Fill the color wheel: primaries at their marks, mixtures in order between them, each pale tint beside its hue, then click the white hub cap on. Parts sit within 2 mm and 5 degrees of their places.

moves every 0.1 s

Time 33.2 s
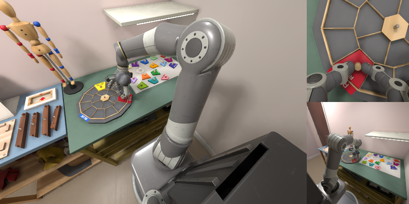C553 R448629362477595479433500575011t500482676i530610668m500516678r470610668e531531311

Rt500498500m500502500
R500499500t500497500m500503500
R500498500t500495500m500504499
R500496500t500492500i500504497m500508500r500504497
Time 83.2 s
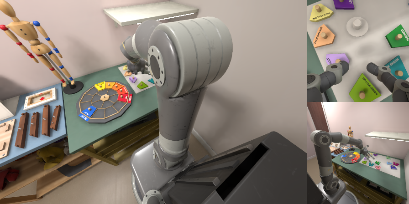C553 R476619412499585552600501501034t500470676i530624657m500528678r470625657e513525291

R542501548502509499500
R541501548502509499500
R540501548503510499500
R541501548503510499500
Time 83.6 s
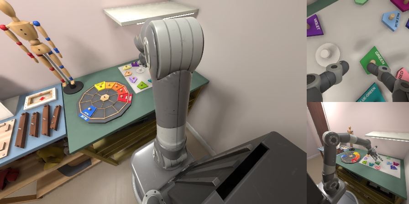C553 R495619433508584553599500486034t500470676i530624657m500528678r470625657e510529305

R541501547502509499500
R541501548502509499500e501516540
R541501549502509498500
R541501548502509498500
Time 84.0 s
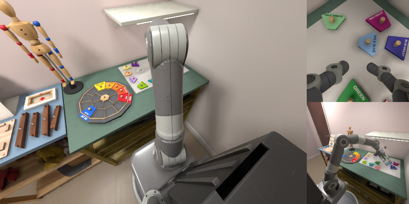C553 R514620455517583553596498472034t500470676i530624657m500528678r470625657e509536323

R539501547502509499500
R538501545503509499500
R534502541503508499500
R528502534502506499500
